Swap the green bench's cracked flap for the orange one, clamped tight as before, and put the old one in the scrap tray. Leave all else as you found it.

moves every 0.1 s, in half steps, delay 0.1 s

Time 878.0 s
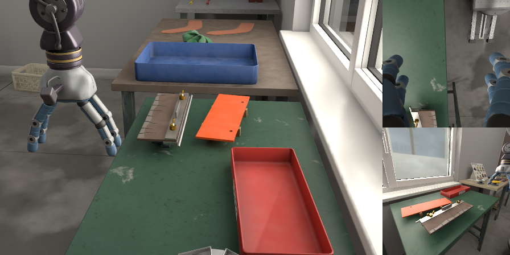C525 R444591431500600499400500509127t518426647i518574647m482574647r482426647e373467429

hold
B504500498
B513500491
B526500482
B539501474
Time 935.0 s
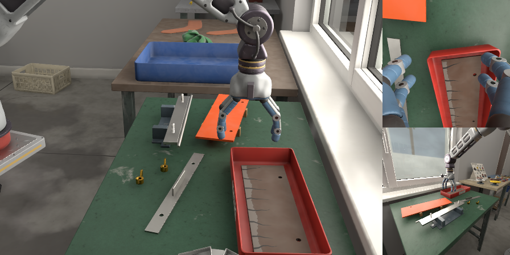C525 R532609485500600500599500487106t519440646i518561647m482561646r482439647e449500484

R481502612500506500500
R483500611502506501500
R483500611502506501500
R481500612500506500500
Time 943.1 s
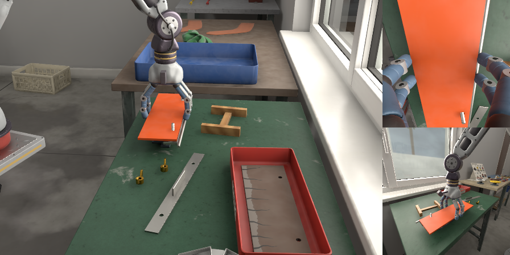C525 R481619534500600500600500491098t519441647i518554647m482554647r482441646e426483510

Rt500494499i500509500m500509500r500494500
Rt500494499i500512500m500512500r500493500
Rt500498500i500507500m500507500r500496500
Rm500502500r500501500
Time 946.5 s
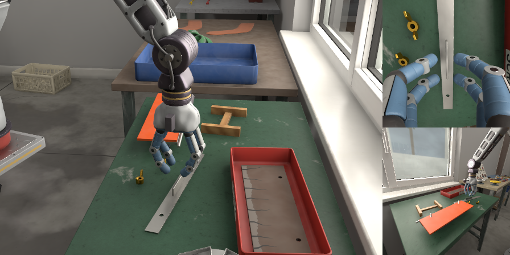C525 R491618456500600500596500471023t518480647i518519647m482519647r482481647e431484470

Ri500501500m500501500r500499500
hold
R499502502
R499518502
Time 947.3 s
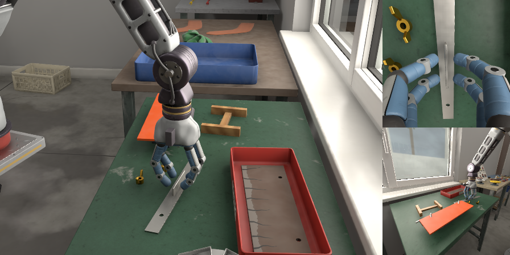C525 R491625456500600500596500471022t518481647i518519646m482519646r482481646e435487469

R500506500
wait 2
R499502502t500504500i500497500m500497500r500503500
Rt500506500i500495500m500495500r500504500
Rt500506500r500504500
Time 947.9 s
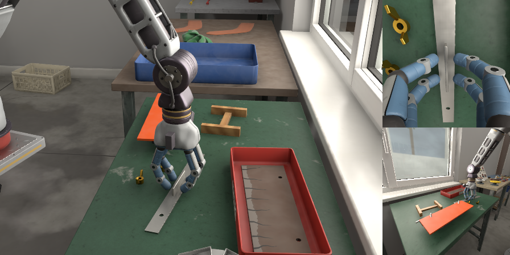C525 R491627456501600500596499471020t518482647i518518646m482518646r482482646e436488468

Rt500506500i500495500m500495500r500505500
Rt500506500i500495500m500495500r500505500
Rt500506500i500495500m500495500r500505500
Rt500505500i500495500m500495500r500505500
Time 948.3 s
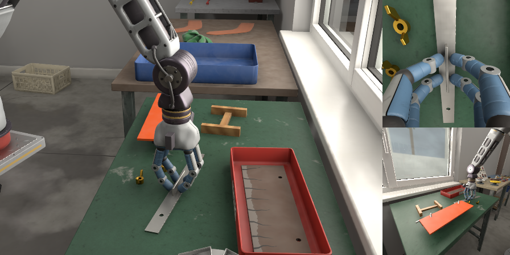C525 R491627456500600500596500471006t518491647i518512647m482512647r482487646e436488468

Rt500501499i500495500m500498500r500505500
Ri500500499m500500499r500505500
Rt500507497i500493497m500492497r500506497
Rt500518492i500478489m500477489r500520489
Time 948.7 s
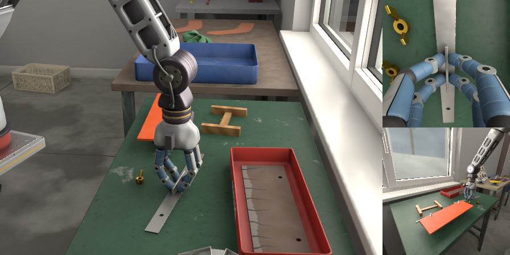C525 R491627456500600500596500471002t518492647i518510647m482510647r482493647e436488468

Rt500526486i500466479m500465479r500531479
Rt500528482i500463474m500462474r500534475
R500496500
R500474500t500527483m500464475r500534476
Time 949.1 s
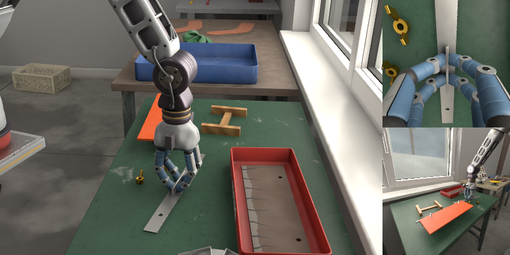C525 R491627456500600500596500471000t519495646i518508646m482508646r482494645e436488468

R500448500
R500426500500498500500
R500414503
R500422520500498500500
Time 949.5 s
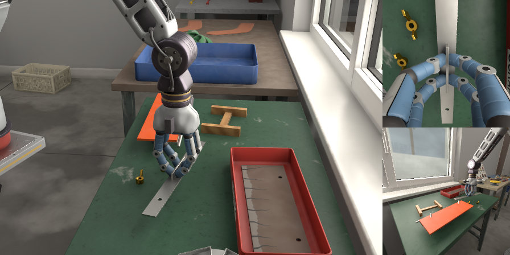C525 R491616456500600500596500472000t519495646i518508646m482508646r482494645e431484470

R500442543500496500500
R498464574499494502500
R495478598500492500500
R495490610502492501500
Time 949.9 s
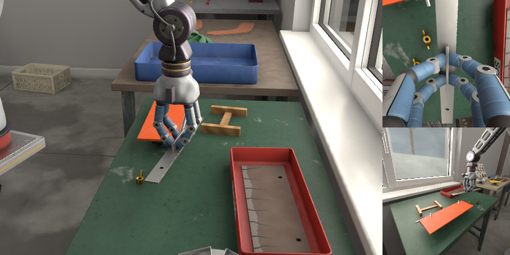C525 R491605467500600499597500475000t519495646i518508646m482508646r482494645e423478476

R495496610502492501500
R496500613500492500500
R496498613500492500500
R496498613502492501500
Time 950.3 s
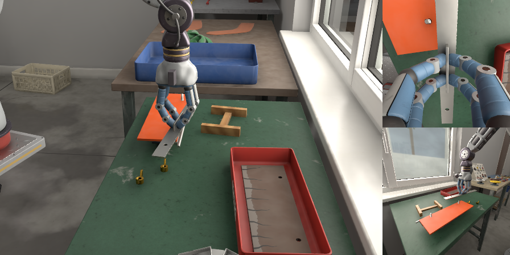C525 R490604491500600499598500480000t519495646i518508646m482508646r482494645e422477486

R494498612503492500500
R494500612503492500500
R495500610500492500500
R496502606500492500500
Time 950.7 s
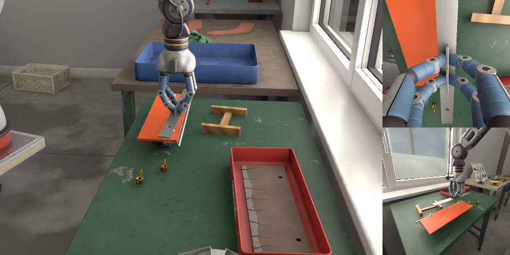C525 R489604515500600500599500486000t519495646i518508646m482508646r482494645e422477497

R496506596502494501500
R497516569503496500500
R498522539501496498500
R501514516
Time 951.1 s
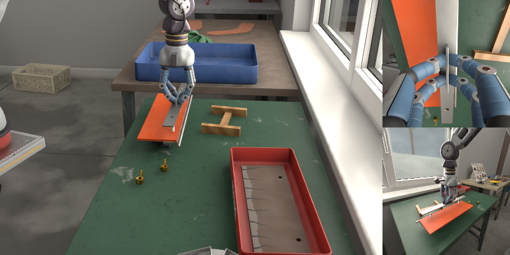C525 R489607533500600500600500491000t519495646i518508646m482508646r482494645e424480506

hold
hold
R498498499
hold
R500502500502498501500
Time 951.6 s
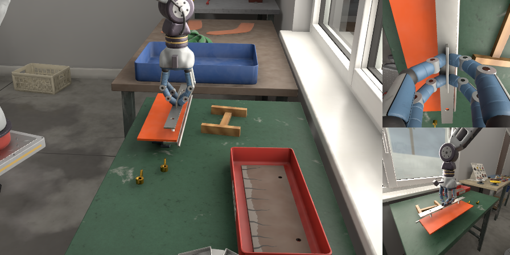C525 R489608534500600500600500491000t519495646i518508646m482508646r482494645e425481507

R499506502503496500500
R497506500
R498506499
R500508500
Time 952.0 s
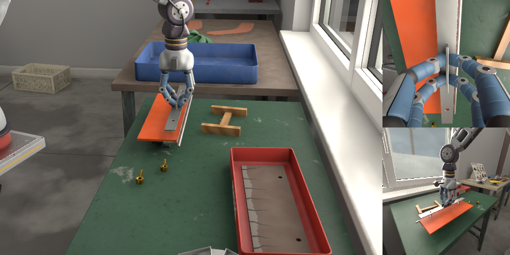C525 R488609534501600501600500493000t519495646i518508646m482508646r482494645e425482507

R500508500
R500504500
hold
hold
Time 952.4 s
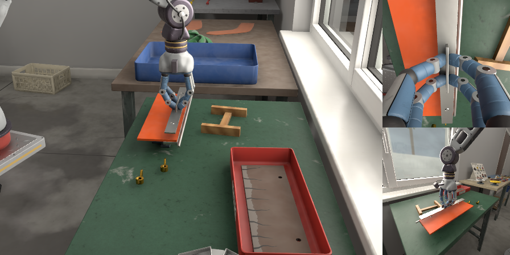C525 R488611534500600501600500493000t519495646i518508646m482508646r482494645e426482508

hold
R500506500
R500514500
R500518500
R500516500
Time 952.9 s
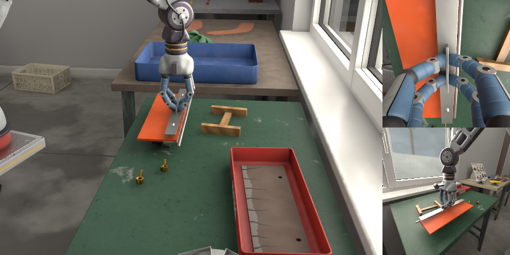C525 R488613534500600501600500493000t519495646i518508646m482508646r482494645e427483508

R500510500
hold
hold
R500498500t500520488i500470482m500471483r500527483
Rt500507497i500489496m500489496r500510496
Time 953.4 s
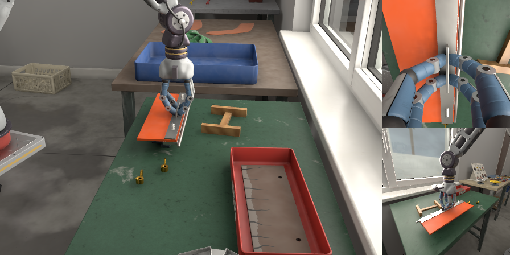C525 R488615534500600501600500493000t519495646i518508646m482508646r482494645e428484509

Rt500499500i500500501m500500501r500500501
Ri500501500m500501500r500499500
Rt500500499
R500496500t500500499i500500499m500500499r500500499
R500476500t500498499i500502499m500502499r500498499
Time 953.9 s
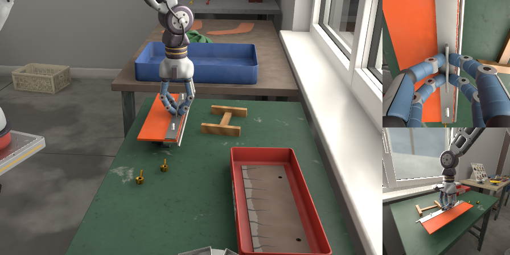C525 R488615534501600501600499493003t519492647i518511647m482510647r482492646e428484509

R498456496t500492499i500507499m500506499r500493499
R497458478t500489500i500510500m500510500r500489500
R496472456i500507501m500508501r500492501
R494486427m500504501
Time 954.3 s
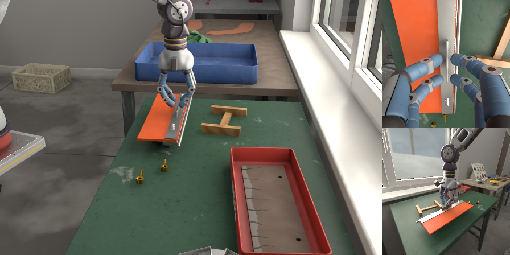C525 R488608532501600501600499493016t519485646i518516646m482515646r482486645e424481506

R491492404i500500501m500501500
R489496390499500502500i500499500
R487498386r500499500
R490500386
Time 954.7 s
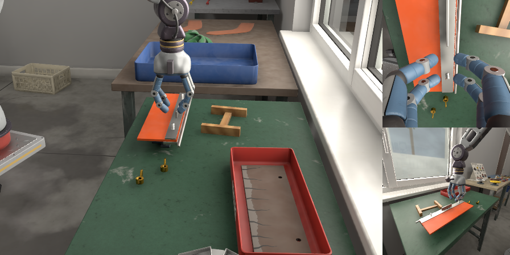C525 R486606514500600501600500493023t519481646i518519647m482519647r482482646e421477497

R489502387498502499500
R488508392
R490516399497500500500
R492534418
